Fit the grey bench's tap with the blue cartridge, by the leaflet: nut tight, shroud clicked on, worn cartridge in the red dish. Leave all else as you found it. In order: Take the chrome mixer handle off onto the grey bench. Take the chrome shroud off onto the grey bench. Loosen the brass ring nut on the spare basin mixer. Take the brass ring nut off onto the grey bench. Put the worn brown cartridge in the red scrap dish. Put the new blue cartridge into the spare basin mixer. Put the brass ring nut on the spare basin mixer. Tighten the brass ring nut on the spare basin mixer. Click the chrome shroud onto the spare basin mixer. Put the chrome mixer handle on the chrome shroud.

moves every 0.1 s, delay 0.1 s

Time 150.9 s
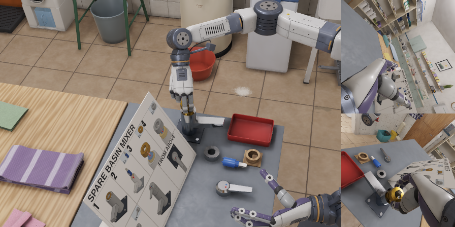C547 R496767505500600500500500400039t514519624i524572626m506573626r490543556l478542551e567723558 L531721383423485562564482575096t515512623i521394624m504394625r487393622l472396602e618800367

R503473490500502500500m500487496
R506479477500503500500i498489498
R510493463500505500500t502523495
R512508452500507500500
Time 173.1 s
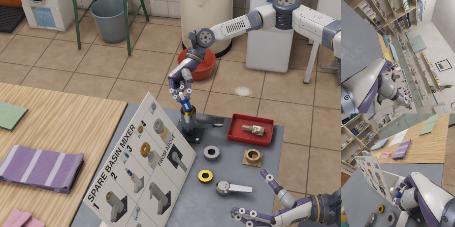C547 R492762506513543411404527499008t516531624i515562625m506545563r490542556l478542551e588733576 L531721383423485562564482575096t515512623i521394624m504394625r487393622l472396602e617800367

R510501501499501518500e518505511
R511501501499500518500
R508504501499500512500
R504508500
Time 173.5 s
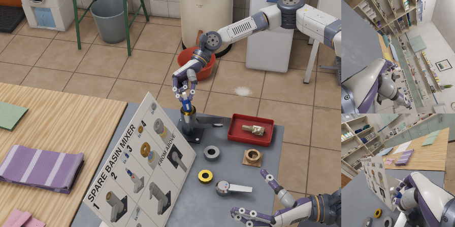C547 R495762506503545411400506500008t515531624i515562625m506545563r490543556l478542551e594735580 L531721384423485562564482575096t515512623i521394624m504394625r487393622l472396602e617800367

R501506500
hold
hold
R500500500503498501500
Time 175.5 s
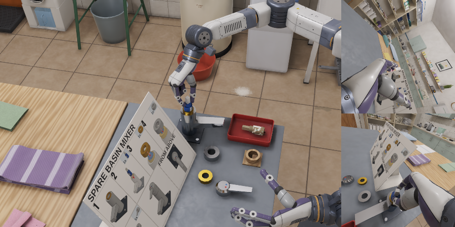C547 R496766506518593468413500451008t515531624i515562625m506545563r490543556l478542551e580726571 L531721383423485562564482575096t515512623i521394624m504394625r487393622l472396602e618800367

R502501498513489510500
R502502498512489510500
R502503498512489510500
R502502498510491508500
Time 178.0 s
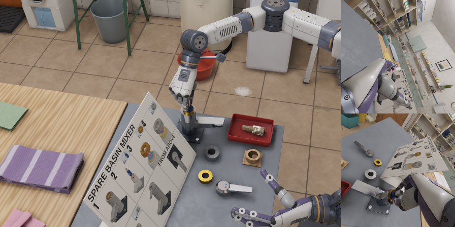C547 R496770505501600500456500410011t514529624i515564625m506545563r490543556l478542551e575727566 L531721383423485562564482575096t515512623i521394624m504394625r487393622l472396602e618800367

R500480500r500497504
R501476497500499500500t501494500i500506500m500500506r500498507l501498506
R504479485m500500506l500499504e496490497
R508488469500498500500t501495500i500504500m500500506r500499503l500500503e493492492
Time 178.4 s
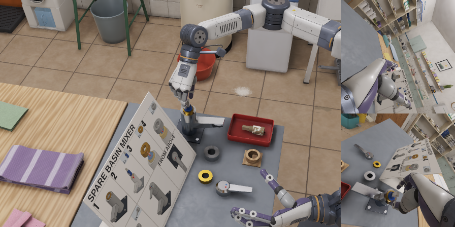C547 R496764505500600500456500410024t514520624i515574626m506544567r490540560l478541554e575725566 L531721383423485562564482575096t515512623i521394624m504394625r487393622l472396602e618800367

R511500455500497500500t500488500i500512500m500500505r500500502l500500502e489496487
R513510449500497500500m500500503r500500502e487501485
R513517447500496500500r500500502e485504481
R513521448500496500500r500500502l500500501
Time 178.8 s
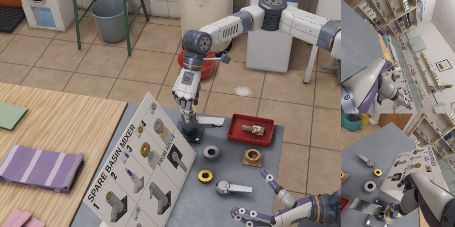C547 R500762489500600500459500409038t515511624i515583626m506544574r490540564l478540558e570723562 L531721383423485562564482575096t515512623i521394624m504394625r487393622l472396602e618800367

R513525450499496500500
R513528451499496500500
R512533454500496500500l501499501
R510535458500497500500e487513475
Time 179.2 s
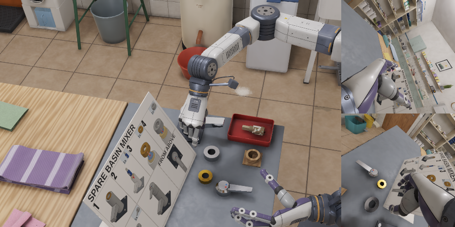C547 R504772469501600500465500406042t515508624i515585626m506544574r490540566l478540559e564727553 L531721383423485562564482575096t515512623i521394624m504394625r487393622l472396602e617800367

R509538466500497500500e490515478
R507536475e494515484
R504529486499498501500e497514490
R501519494e499510495
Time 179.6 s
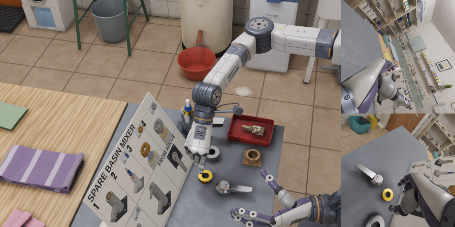C547 R507786455501600500468500405042t515508624i515585626m506544574r490540566l479539559e559732544 L531721383423485562564482575096t515512623i521394624m504394625r487393622l472396602e618800367

R500511498e499505497
R501507499500500500500
hold
R500501500
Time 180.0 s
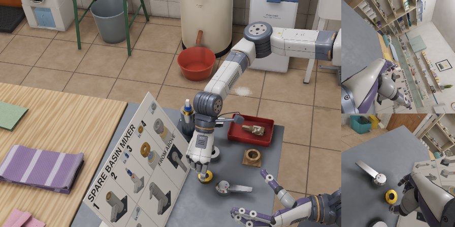C547 R507792453500600500470500405042t515508624i515585626m506544574r490540566l479539559e559735543 L531721383423485562564482575096t515512623i521394624m504394625r487393622l472396602e618800367

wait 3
Ri500501500m500500501
Rt500496501i502506501m499501512
Rt500488501i505513500m498514535
Rt500483499i506516499m499537547
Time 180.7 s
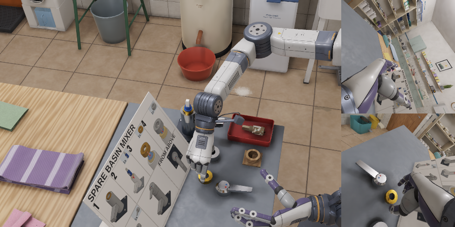C547 R507792453500600500469500405044t515507624i516587626m506543577r490540566l479539559e559735543 L531721383423485562564482575096t515512623i521394624m504394625r487393622l472396602e618800367

Rt500484498i506512499m501558538
Ri504508499m502544519
Rm502528502
Rm501512499
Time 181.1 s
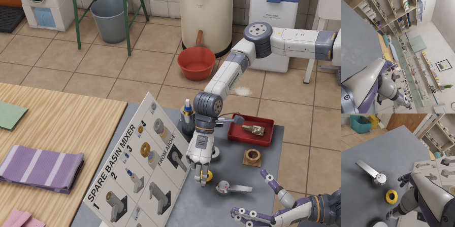C547 R507792453500600500469500405096t515488623i523604625m506594626r490540566l479539559e559735543 L531721383423485562564482575096t515512623i521394624m504394625r487393622l472396602e618800367

hold
R500502500t500512501i500489500m500488500
R500506501m500488500
R500510501t500515501i500489500m500488500
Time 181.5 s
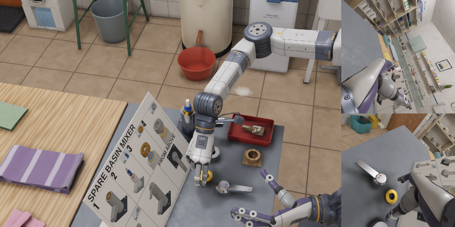C547 R507793453500600500469500405096t515490623i523602626m507603625r490540566l479539559e559735543 L531721383423485562564482575096t515512623i521394624m504394625r487393622l472396602e618800367

R500512501t500512500i501491500m500495500
R500513501t500507501i500498501m500496500r500500499
R500513501t500504500i500496500m500496500r499500500
R500512500t500511500i500490500m500488500
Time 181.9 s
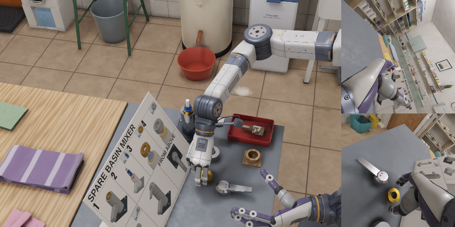C547 R507797453500600500469500405068t515506624i524588626m507591625r490540566l479539559e559738542 L531721383423485562564482575096t515512623i521394624m504394625r487393622l472396602e618800367

R500510500t500510500i500492500m500488500
R501508500t500510500i500490500m500488500
Rt500509500i500488500m500488500r501500500
Rt500509500i500488500m500495500
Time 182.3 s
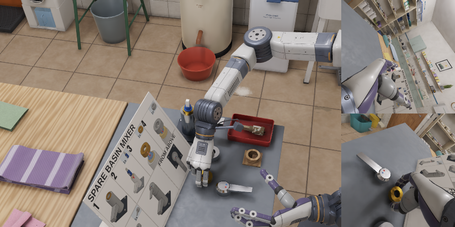C547 R507801453500600500469500405048t515516625i524580626m507578625r489540566l479539559e560740542 L531721383423485562564482575096t515512623i521394624m504394625r487393622l472396602e618800367

Rt500502499i500499499m500498499
Rt501512498i499498499m499496498r500500497l500500498
R500499500t501514497i499497498m499495498l501500497
R499494500t501514497i499495499m500494498
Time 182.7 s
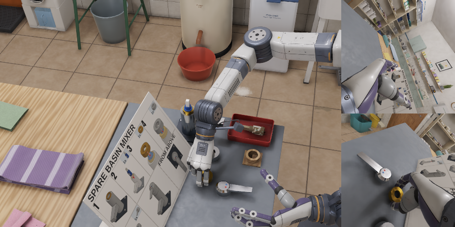C547 R508801453500600500470500405042t515518624i524575626m506575625r490540566l479539559e560740542 L531721383423485562564482575096t515512623i521394624m504394625r487393622l472396602e618800367

R499487500t501515497i499493499m500492498r500500497l501501497
R499476503500499500500t501516496i499492498m500491497r500500497
R499466506t501517496i499491498m500490497l500500498
R497457513500498500500t501520496i499488498m500487497r500500497l500500498e501478510
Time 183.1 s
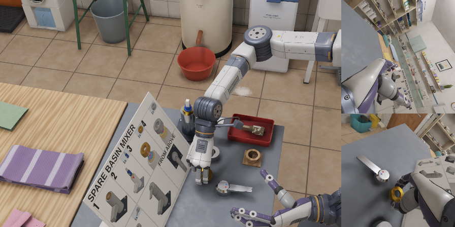C547 R507797454500600500470500405041t515520624i523575625m506575625r490540562l479540555e560738543 L531721383423485562564482575096t515512623i521394624m504394625r487393622l472396602e618800367

R495453520501498500500l500500498e503476513
R493453527500498500500e505478515
R491455533500498500500t501522495i499490498r500501498l500501498
R490460539500497500500
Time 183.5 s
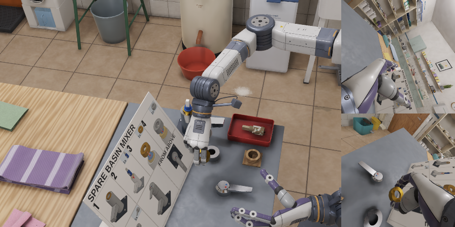C547 R506779461500600500472500404040t515519624i523573625m506574625r491540559l479540553e561730548 L531721383423485562564482575096t515512623i521394624m504394625r487393622l472396602e618800367

R489464543500497500500
R488468545500498500500r499501499l500501499
R487472547501498500500
R487477549501498499500e509490514
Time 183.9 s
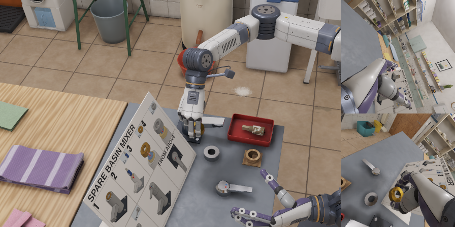C547 R502764478500600500476499403040t515519624i523573625m506574625r490541557l479541552e566725555 L531721383423485562564482575096t515512623i521394624m504394625r487393622l472396602e618800368

R486481550500497500500r500501499e508492512
R488488547e508495510
R490495541e506498508 Le497501498
R493501527
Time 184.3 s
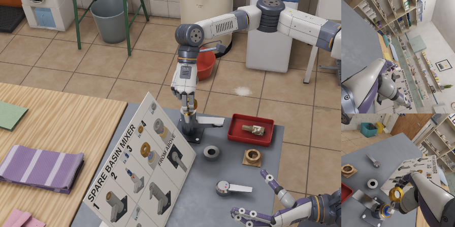C547 R498757497500600500479500402040t515519624i523573625m506574625r490542556l478542551e569722560 L531721383423485562564482575096t515512623i521394624m504394625r487393622l472396602e618800368

R496505515501499499500
R498505505
R499504502
hold
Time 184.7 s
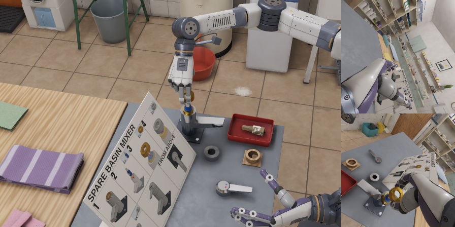C547 R496758505500600500480500402040t515519624i523573625m506574625r490542556l478542551e570723561 L531721383423485562564482575096t515512623i521394624m504394625r487393622l472396602e618800367

R500501501
hold
hold
hold
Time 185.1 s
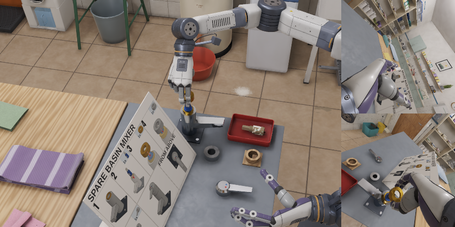C547 R496759505501600500480500402040t515519624i523573625m506574625r490542556l478542551e570723561 L531721383423485562564482575096t515512623i521394624m504394625r487393622l472396602e618800367

R501503500500500502500
R501507499500500503500
R501516499499500503500
R500523499
R500523501
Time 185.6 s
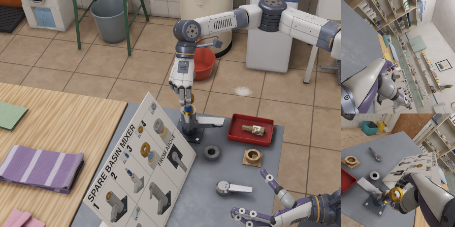C547 R496762505498600500480499402040t515519624i523573625m506574625r490542556l478542551e571724563 L531721383423485562564482575096t515512623i521394624m504394625r487393622l472396602e618800367

R500516501
R500508500
hold
hold
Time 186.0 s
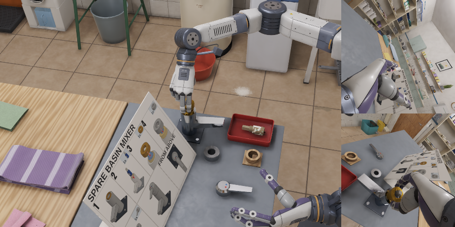C547 R496769505497600500480499402040t515519624i523573625m506574625r490542556l478542551e572728563 L531721383423485562564482575096t515512623i521394624m504394625r487393622l472396602e618800367

hold
R501501499
R501503499
R501504500
R500504500
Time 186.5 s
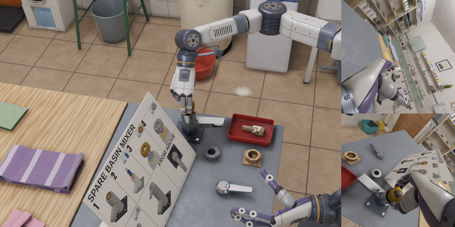C547 R496770505497600500480499402040t515519624i523573625m506574625r490542556l478542551e572728563 L531721383423485562564482575096t515512623i521394624m504394625r487393622l472396602e618800367

R500504500
R500504500
hold
hold
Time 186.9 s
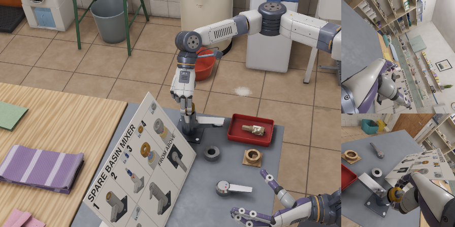C547 R496771505497600500480499402040t515519624i523573625m506574625r490542556l478542551e572729563 L531721383423485562564482575096t515512623i521394624m504394625r487393622l472396602e618800367

hold
R500500500500503500500t503534490i499485497m499483494r500501500
R500500500500509500500t504543483i498480494m499478491
R500500500500524500500t505544482i498479494e512493514
R500500500499538500500t505545482i497478494m500476491
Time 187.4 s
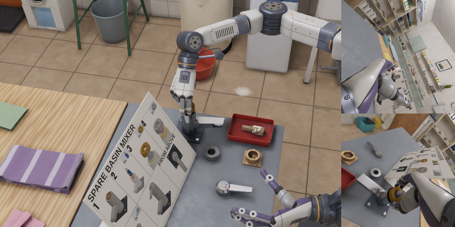C547 R496771505497600500472499404039t514520624i524572625m506574625r490543556l478542551e573729564 L531721383423485562564482575096t515512623i521394624m504394625r487393622l472396602e618800367

R500500500498545500500
R500500500498545500500t505542483i497479494m499477491
R500500500498545500500t505538486i498481495m498479492
R500500500498545500500t504533489i498484496m499481493
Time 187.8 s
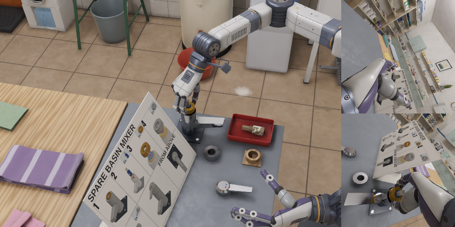C547 R496771505498600500423498436039t514520624i524573625m506574626r490543556l478542551e579725570 L531721383423485562564482575096t515512623i521394624m504394625r487393622l472396602e618800367

R500500501498545500500t504529492i498486497m500483495
R500500501499549500500t504526493i498487497m500484495
R500500501499553500500t503525493m499485495
R500500500499555500500t502523494i498487497
